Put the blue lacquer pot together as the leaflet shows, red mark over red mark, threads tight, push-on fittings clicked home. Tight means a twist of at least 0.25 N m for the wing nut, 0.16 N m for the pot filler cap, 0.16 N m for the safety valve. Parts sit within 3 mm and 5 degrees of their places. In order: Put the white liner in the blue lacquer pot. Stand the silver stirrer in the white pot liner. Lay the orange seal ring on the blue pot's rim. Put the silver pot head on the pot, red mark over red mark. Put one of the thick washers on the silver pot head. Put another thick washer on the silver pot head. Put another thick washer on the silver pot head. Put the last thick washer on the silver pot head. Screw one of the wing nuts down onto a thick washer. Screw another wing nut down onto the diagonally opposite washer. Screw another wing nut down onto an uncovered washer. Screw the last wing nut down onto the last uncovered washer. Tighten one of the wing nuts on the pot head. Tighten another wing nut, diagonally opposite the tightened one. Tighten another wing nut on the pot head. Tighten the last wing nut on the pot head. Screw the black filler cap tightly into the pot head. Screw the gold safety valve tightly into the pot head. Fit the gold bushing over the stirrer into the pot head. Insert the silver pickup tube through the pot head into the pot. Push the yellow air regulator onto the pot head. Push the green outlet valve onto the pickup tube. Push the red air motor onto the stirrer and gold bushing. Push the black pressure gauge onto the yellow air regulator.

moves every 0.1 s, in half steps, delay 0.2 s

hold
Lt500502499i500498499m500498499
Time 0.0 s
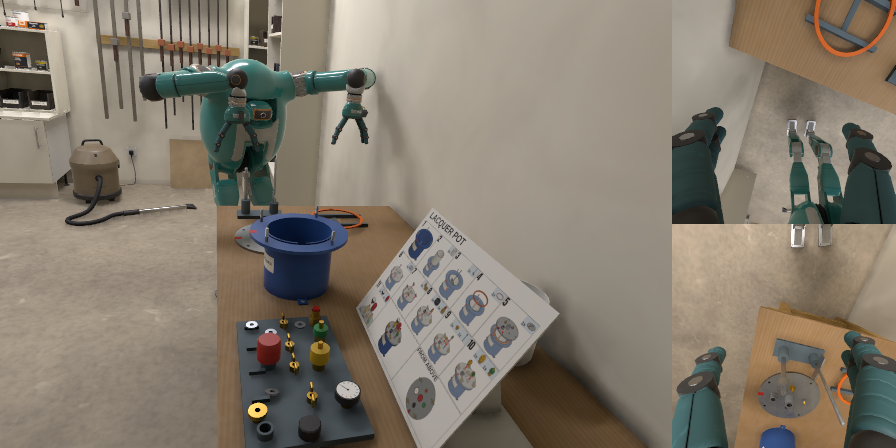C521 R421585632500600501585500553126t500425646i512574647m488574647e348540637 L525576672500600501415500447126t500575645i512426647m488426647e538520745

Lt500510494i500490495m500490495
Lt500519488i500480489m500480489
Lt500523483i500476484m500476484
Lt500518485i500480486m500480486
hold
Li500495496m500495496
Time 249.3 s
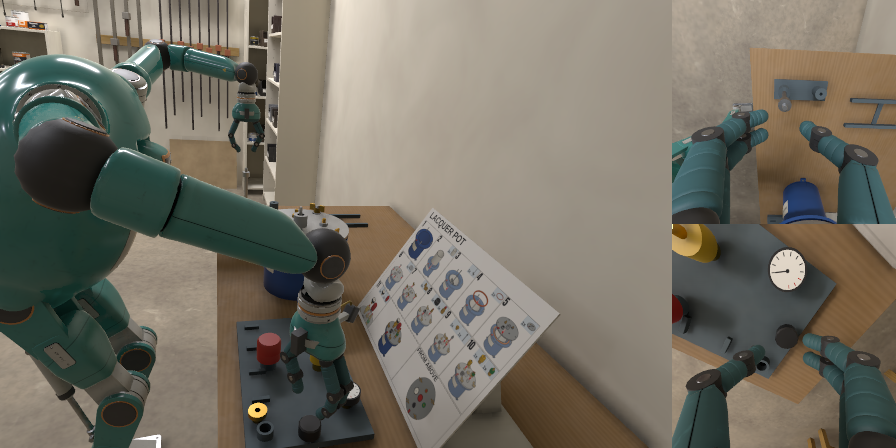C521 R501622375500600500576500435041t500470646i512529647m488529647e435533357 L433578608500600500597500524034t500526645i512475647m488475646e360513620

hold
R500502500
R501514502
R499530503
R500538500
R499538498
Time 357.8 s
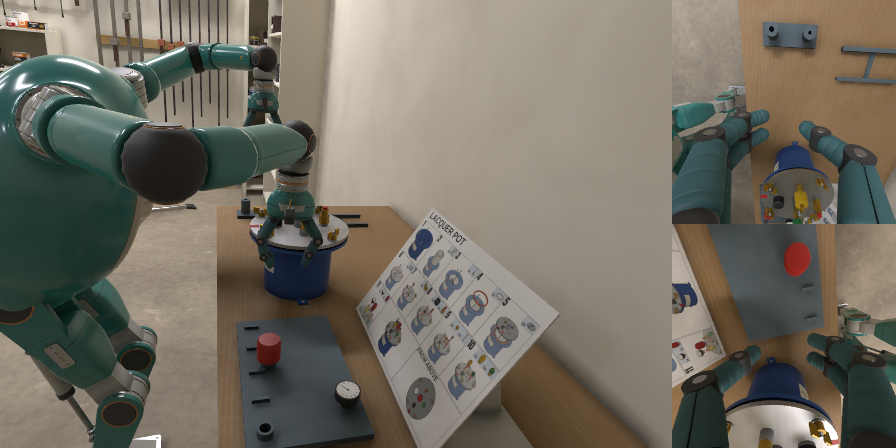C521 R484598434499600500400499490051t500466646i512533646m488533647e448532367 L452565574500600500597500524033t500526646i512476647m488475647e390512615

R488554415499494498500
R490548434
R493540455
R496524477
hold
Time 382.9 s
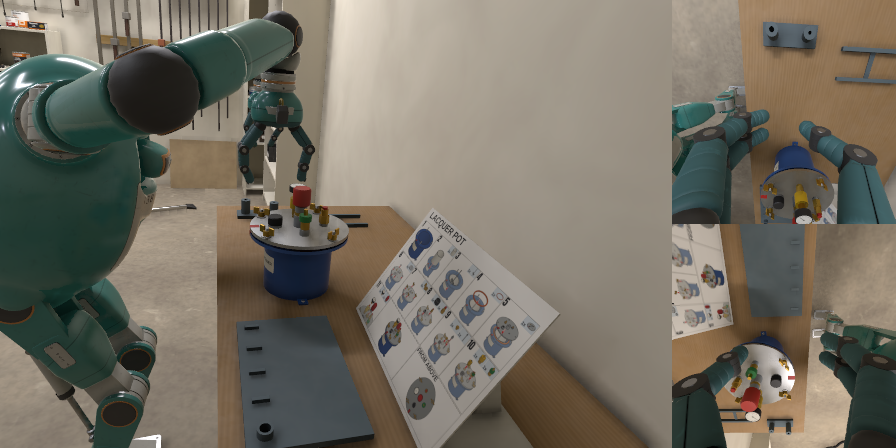C521 R477554441500600500404500473080t500451646i512548647m488548647e451514374 L452565574500600500597500524033t500526646i512476647m488475647e390511615

hold
hold
hold
hold
hold
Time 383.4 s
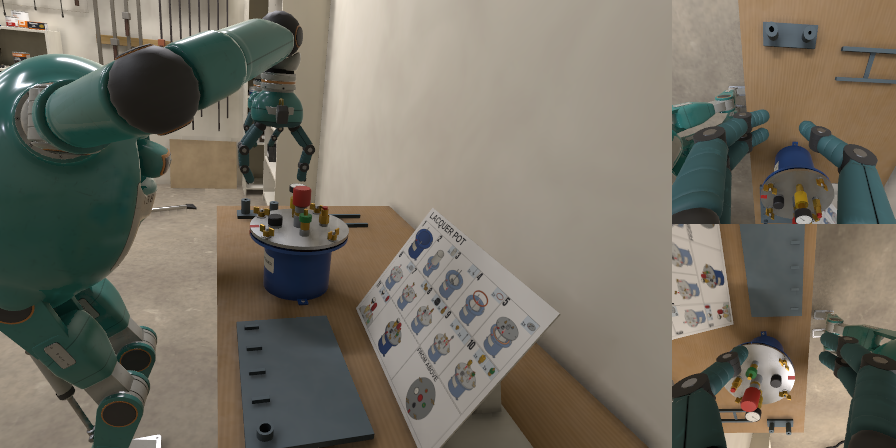C521 R477554441500600500404500473080t500451646i512548647m488548647e451514374 L452565574500600500597500524033t500526646i512476647m488476647e390511615

done
